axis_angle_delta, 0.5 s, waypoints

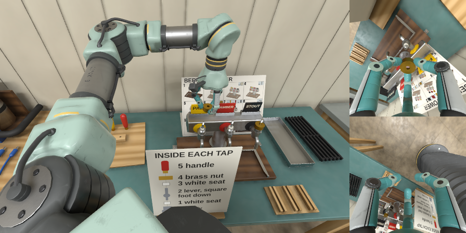R 396 -259 370, 0 0 -100, -79 62 0, 35, tips 0 -25 147, 22 13 147, -22 13 146. L 493 301 300, 0 0 -100, -46 89 0, 29, tips 0 23 146, 19 -11 146, -20 -11 146. Base. Head 45 42. Camera 85 59 668, 52 53 -67, 71 -71 0

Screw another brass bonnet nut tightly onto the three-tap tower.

right position: 0.0 -0.1 0.0; thumb: 0.0 0.0 0.0; index: 0.0 0.0 0.0; middle: 0.0 0.0 0.0
left position: 5.9 -7.9 1.1; rotation: 0.01 -0.01 1.00 21.3; gripper: 1.4; thumb: 0.0 -0.6 -0.2; index: -0.9 0.5 -0.4; middle: 0.9 0.5 -0.4
base: 0.0 0.0 0.0
